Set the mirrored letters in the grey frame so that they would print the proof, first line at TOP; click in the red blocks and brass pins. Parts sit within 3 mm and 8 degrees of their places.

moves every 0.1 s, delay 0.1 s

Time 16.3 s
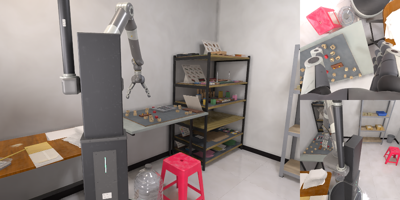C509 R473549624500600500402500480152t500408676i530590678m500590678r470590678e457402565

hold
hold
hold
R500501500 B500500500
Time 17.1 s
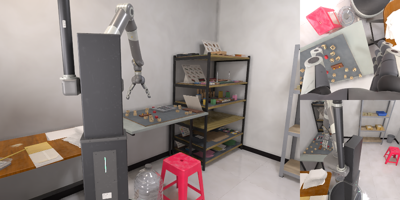C509 R473551623500600500402500480152t500408676i530590678m500590678r470590678e457404565

R500524500e501522503
R500524500e501522502
R500522500e500521501
R500520500e500520500
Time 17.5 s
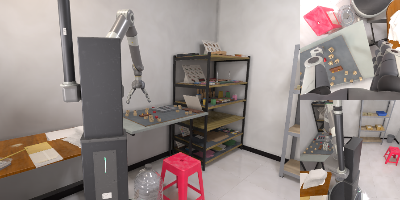C509 R473562624500600500402500480152t500408676i530590678m500590678r470590678e457413566

R500520500e500520500
R500519500e500519499
R500519500e500519499
R500520499e500520500
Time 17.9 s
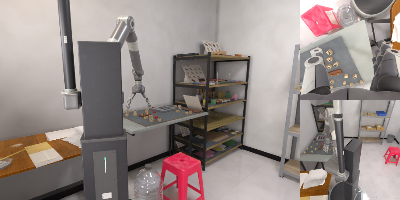C509 R473571624500600500402500480152t500408676i530590678m500590678r470590678e458422567

R500519500e499519499
R500519500e499519499
R500519500e500520499
R500521500e500521500
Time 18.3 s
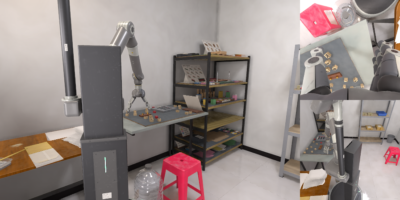C509 R474581623500600500402500480152t500408676i530590678m500590678r470590678e457433566

R500521500e500521500
R499521500e500521500
R500520500e500520499
R500519500e500520499
